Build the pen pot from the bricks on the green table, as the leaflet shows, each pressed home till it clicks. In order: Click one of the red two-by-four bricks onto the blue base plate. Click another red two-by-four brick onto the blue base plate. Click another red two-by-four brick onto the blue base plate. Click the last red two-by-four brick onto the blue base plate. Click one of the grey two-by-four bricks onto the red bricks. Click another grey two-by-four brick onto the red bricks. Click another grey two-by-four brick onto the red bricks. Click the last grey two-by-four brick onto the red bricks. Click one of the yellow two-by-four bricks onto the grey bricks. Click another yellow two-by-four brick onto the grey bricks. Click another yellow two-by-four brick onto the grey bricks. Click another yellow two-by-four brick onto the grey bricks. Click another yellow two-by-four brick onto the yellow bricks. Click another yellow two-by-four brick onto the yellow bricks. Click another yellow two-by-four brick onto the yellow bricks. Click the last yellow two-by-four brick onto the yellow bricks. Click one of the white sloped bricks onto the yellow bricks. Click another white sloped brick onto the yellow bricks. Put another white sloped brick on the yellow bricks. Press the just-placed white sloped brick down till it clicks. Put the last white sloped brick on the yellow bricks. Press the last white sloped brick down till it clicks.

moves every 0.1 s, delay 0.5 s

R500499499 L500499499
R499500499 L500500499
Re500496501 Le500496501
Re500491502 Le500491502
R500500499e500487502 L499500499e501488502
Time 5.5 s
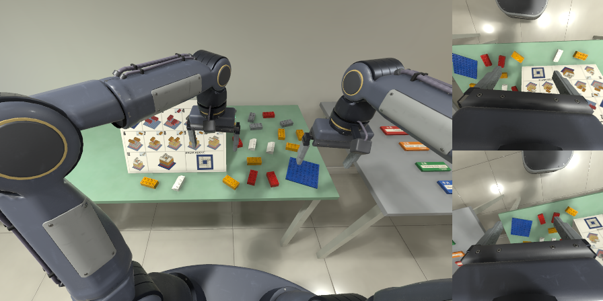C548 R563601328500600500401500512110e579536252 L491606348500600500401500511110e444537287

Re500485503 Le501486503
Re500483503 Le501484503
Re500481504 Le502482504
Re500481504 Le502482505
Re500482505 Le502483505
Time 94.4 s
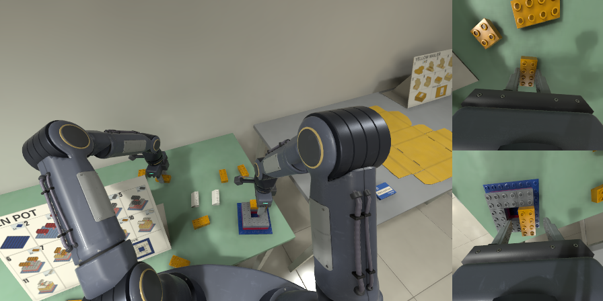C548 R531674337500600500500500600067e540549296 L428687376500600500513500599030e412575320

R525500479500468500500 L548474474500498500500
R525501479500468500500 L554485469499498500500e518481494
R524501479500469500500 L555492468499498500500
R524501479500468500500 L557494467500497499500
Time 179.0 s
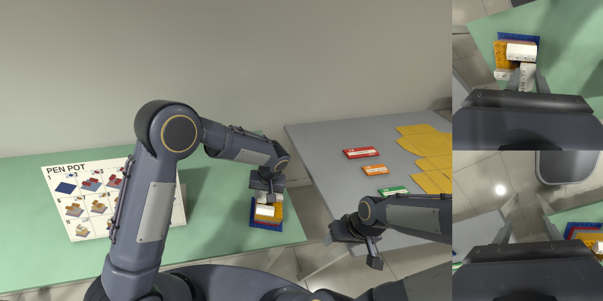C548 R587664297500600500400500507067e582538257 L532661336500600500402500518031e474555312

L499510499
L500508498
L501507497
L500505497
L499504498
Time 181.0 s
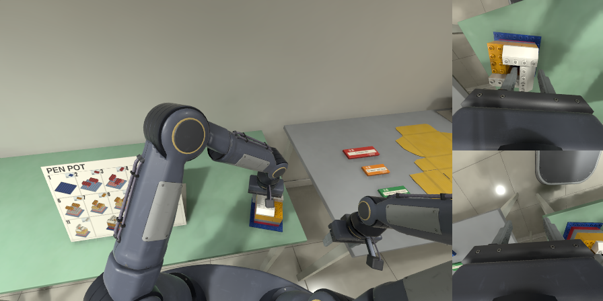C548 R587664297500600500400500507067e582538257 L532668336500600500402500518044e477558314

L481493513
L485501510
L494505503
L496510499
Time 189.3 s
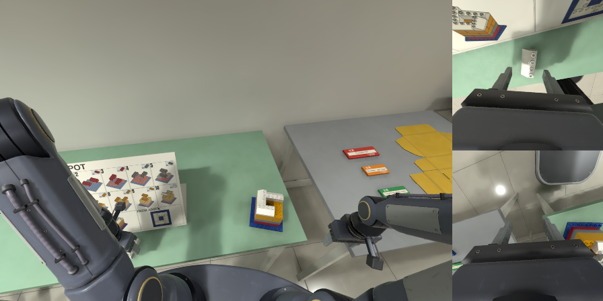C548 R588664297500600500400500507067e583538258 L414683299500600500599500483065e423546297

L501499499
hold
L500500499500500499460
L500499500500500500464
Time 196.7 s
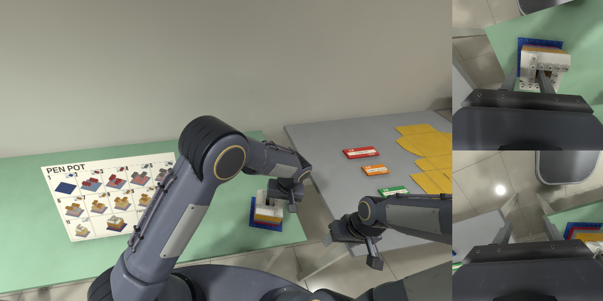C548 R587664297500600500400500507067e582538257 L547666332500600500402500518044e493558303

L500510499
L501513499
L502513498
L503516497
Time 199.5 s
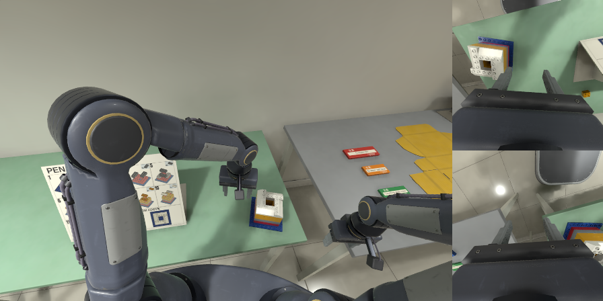C548 R587664297500600500400500507067e582538257 L502648334500600500401500513066e454539293

hold
hold
hold
hold
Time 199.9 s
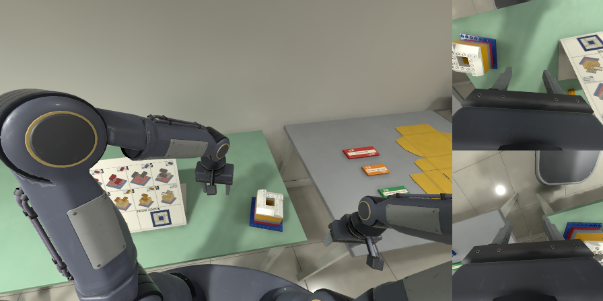C548 R587664297500600500400500507067e583538257 L490646335500600500401500512066e448538291

hold
L500500499
hold
hold
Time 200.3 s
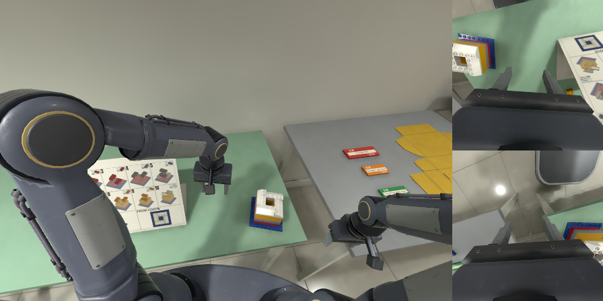C548 R587664297500600500400500507067e582538257 L490646335500600500401500512066e448538291

hold
hold
hold
hold
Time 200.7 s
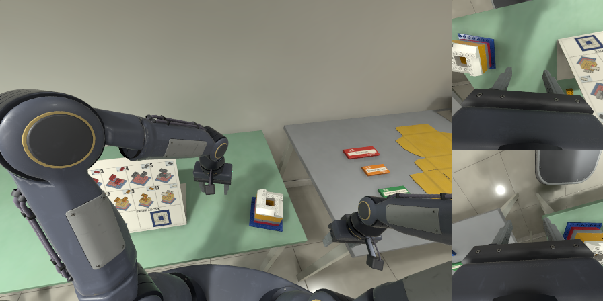C548 R587664297500600500400500507067e582538257 L490646335500600500401500512066e448538291

done
